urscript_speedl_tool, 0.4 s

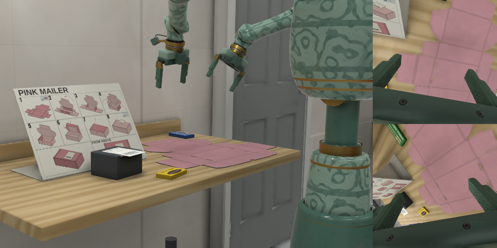R 138 118 1906, -47 86 -17, 79 50 35, 110. L -53 112 1729, -9 97 23, 70 -10 71, 110. Base. Camera 386, 0 15 99, 100 -1 0

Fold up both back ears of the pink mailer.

speedl(in_tool([0.077, 0.102, -0.064, -0.67, 0.12, -0.78]), a=5) # right
rq_move(0) # right
speedl(in_tool([0.000, 0.000, 0.000, 0.00, 0.00, 0.00]), a=5) # left
rq_move(0) # left
set_base([0.000, 0.000, 0.000])
